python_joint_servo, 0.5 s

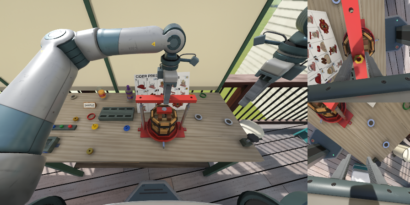R joints 121 72 -93 126 114 -105 -152, 417 -382 375, 0 1 -100, 50 -87 0, 49. L joints 101 8 -85 102 -78 94 4, 501 -70 311, 0 0 -100, -100 2 0, 38. Torso joints 738. Base. Head -1 46. Camera 136 -4 664, 69 -1 -72, -2 -100 0
right.servo_j([2.110, 1.251, -1.627, 2.205, 1.984, -1.826, -2.659])
right.gripper.move(0.049)
left.servo_j([1.771, 0.143, -1.484, 1.777, -1.359, 1.642, 0.062])
left.gripper.move(0.038)
torso.move(0.738)
base.move(0.000, 0.000, 0.000)
head.move(-0.019, 0.804)

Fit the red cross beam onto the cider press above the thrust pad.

right.servo_j([2.110, 1.252, -1.627, 2.205, 1.984, -1.826, -2.659])
left.servo_j([1.752, 0.144, -1.498, 1.786, -1.380, 1.629, 0.067])
left.gripper.move(0.028)
